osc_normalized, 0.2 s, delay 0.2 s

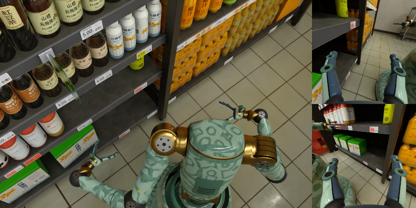R 350 -72 575, 2 100 -9, 100 -2 -2, 83, tips 0 -50 96, 0 49 97. L 122 399 575, 86 -50 -13, -50 -87 5, 83, tips 0 50 96, 0 -49 97. Camera -265 187 1845, 44 2 -90, 12 -99 3

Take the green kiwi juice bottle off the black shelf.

[0.000, -0.002, -0.056, 0.000, 0.000, 0.000, -1.00, 0.000, 0.000, 0.000, 0.000, 0.000, 0.000, -0.002, 0.002, -0.060, 0.000, 0.000, 0.000, -1.00, 0.000, 0.000, 0.000, 0.000, 0.000, 0.000]
